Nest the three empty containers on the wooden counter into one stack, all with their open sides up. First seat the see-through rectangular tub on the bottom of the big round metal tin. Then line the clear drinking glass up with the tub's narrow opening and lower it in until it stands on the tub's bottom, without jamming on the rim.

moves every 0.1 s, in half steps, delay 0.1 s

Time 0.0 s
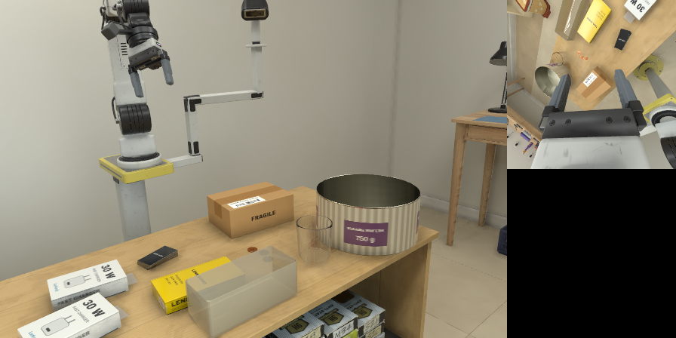C516 R446520468522589460408532521068

hold
R503504497499502502500
R507512492499504502500
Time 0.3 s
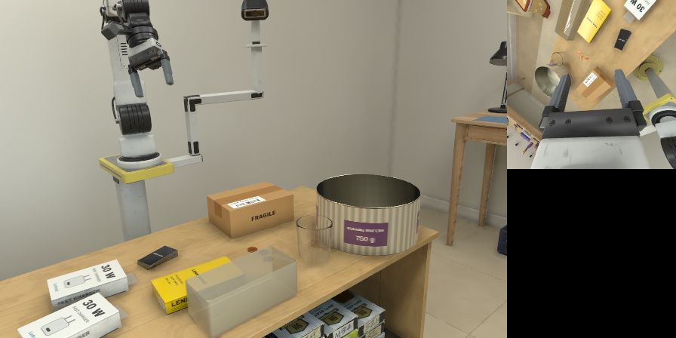C516 R446521468521589459408532522068

R515524480498508506500
R524540468497512509500
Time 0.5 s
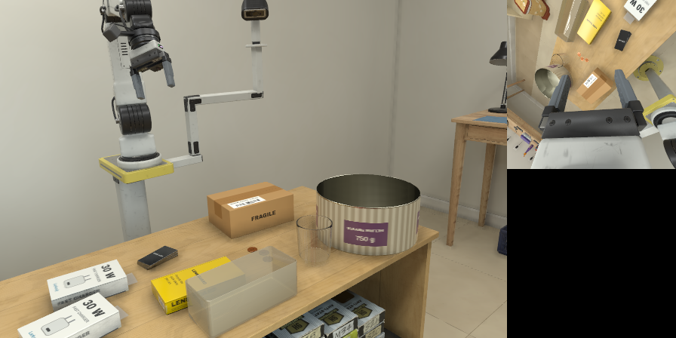C516 R447522466520589459408531523068

R535554455496518511500
R540564446495522513500
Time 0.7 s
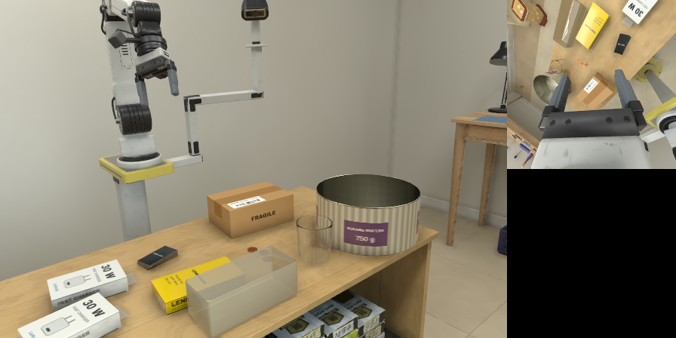C516 R450527462514589457408528528068

R544570441495524515500
R546572442494526517495
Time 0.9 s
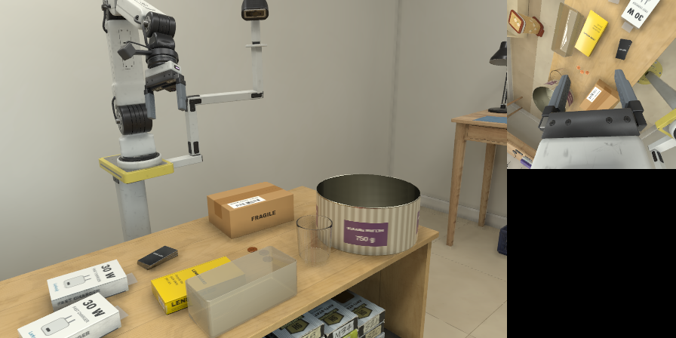C516 R454534456505589455409523535068

R546574440494526517500
R546574440494526517487
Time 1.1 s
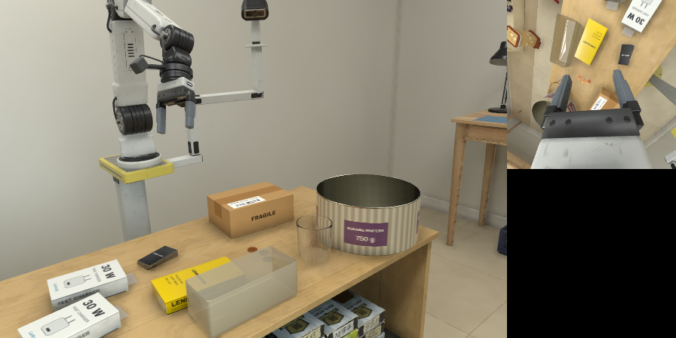C516 R459542450495588453412518543063

R546574442494526517500
R546572442494526517487
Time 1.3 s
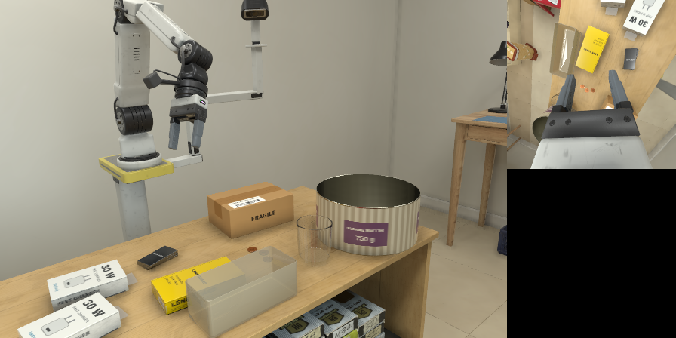C516 R464550443485587452415513551050

R544572441493526514500
R543574443493524514492
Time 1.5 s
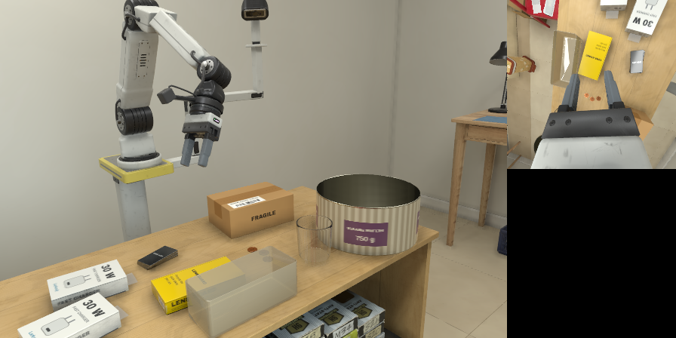C516 R469558437475584452420509559037

R541576444494524517500
R538578446494526517500
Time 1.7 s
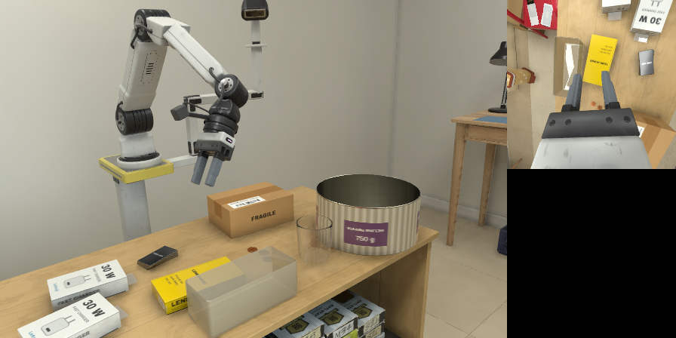C516 R473566431466582453425506566029

R533580448495524515500
R527584452495522515500
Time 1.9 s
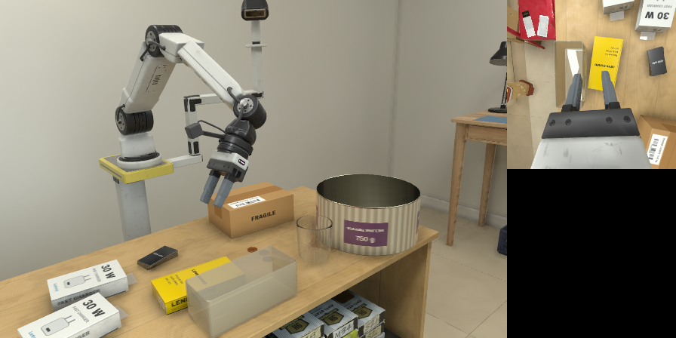C516 R477574425456578455431503573029

R518578460495518513500
R510566472497512508500
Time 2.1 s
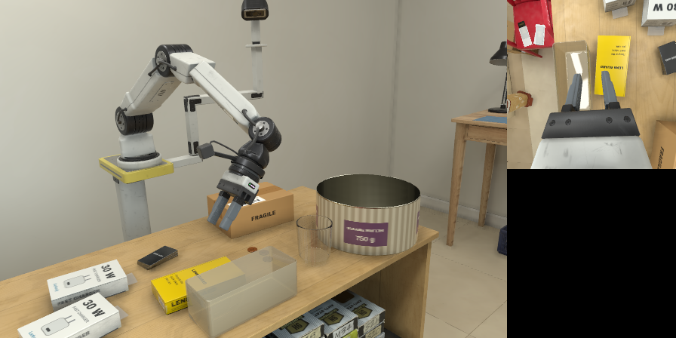C516 R480583420449575458437500578029

R505548480
R500532489
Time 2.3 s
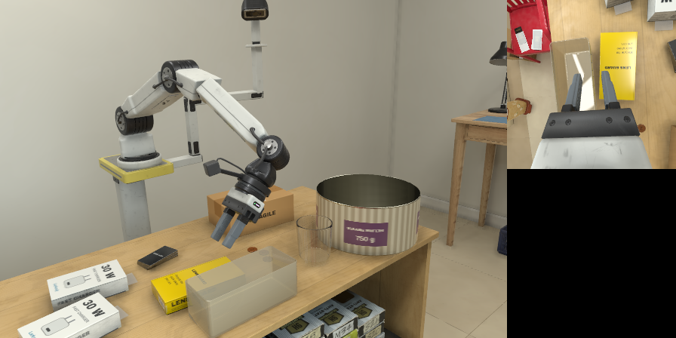C516 R480589418445573460440500580029

R498518495500500500500
R499508497
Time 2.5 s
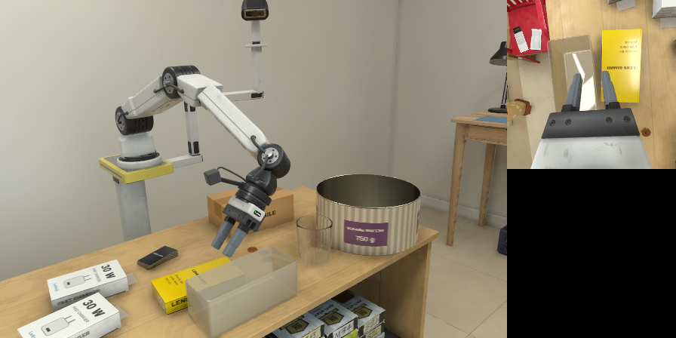C516 R480592417446573460440500580029

R499504497
hold
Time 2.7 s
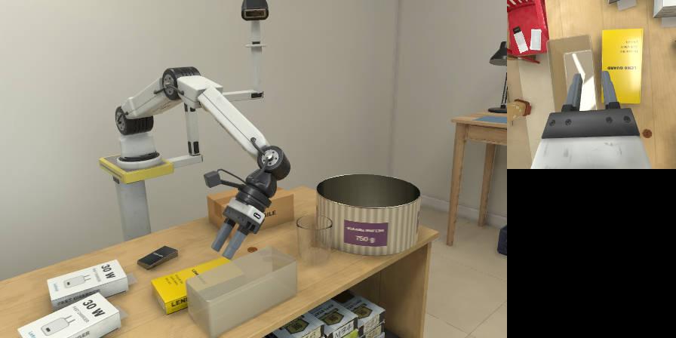C516 R480593416445573460440500580029

hold
R499502502
R499508502
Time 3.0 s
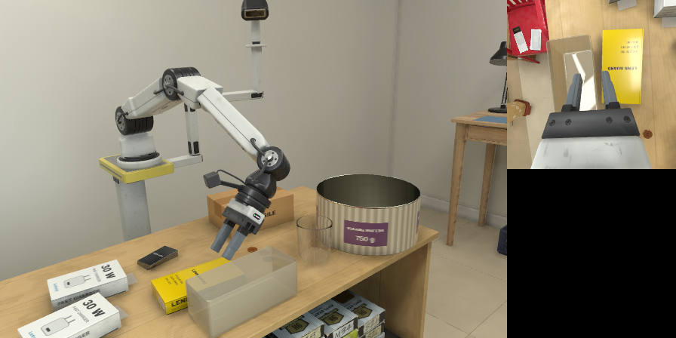C516 R480593416445573460440500580029

R502518501
R502532501
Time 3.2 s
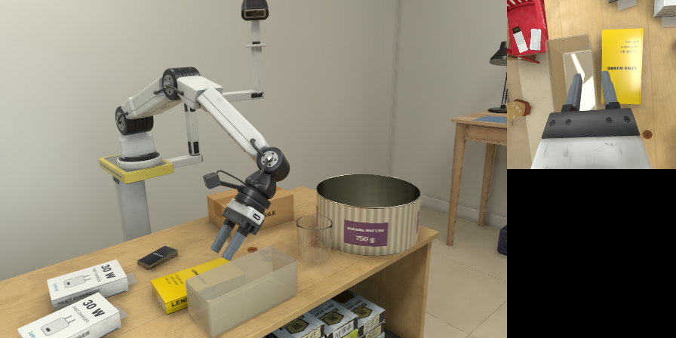C516 R480594417445573460440500580029

R501542503
R500536500
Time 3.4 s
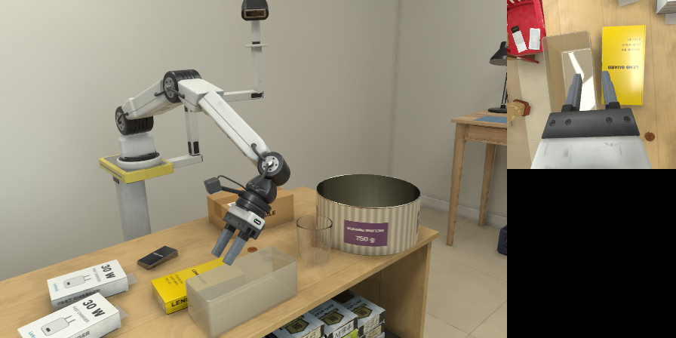C516 R480597417445573460440500580029

R500526500
R500514500
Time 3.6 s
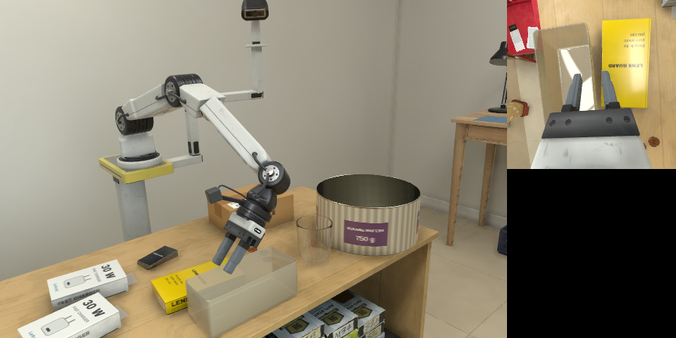C516 R480601417445573460440500580029

R500508500
hold
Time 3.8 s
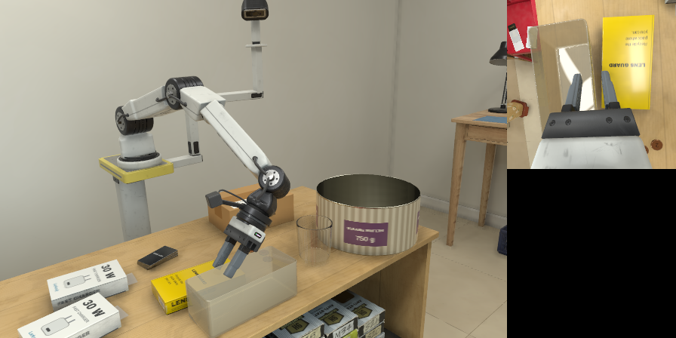C516 R480603417445573460440500580029

R500502500
hold
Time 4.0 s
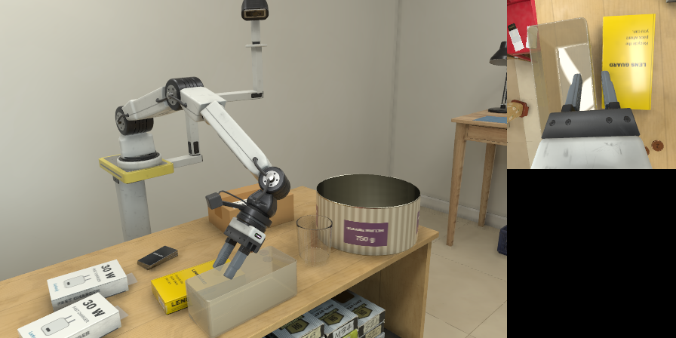C516 R480603417445573460440500580029

hold
R500500500500500500471
hold
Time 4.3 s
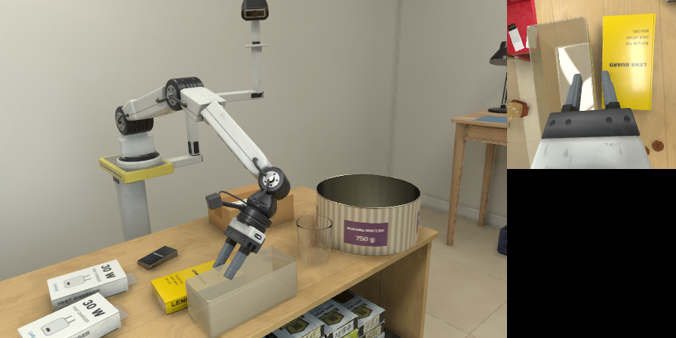C516 R480603417445573460440500580029

hold
hold
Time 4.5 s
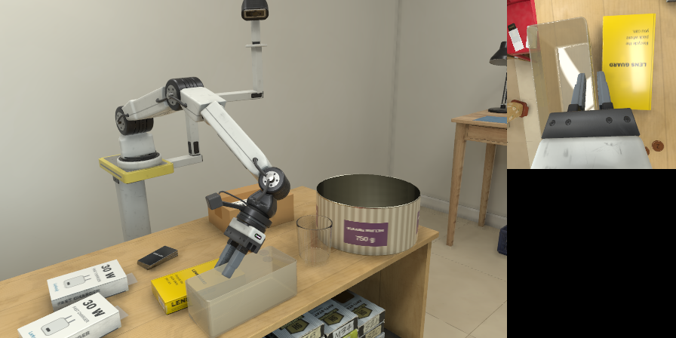C516 R480603417445573460440500580006

R500498500
R500488500
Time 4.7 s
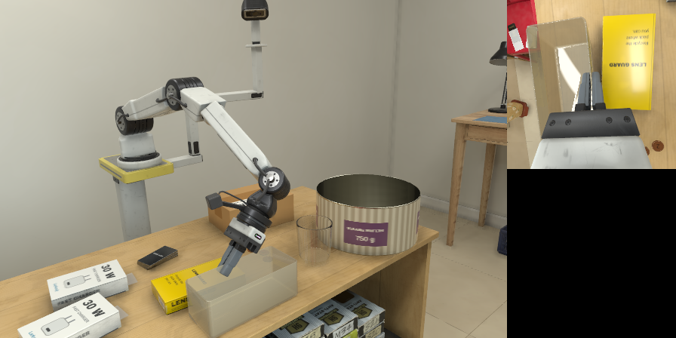C516 R480603417445573460440500580002

R500474500
R500452500
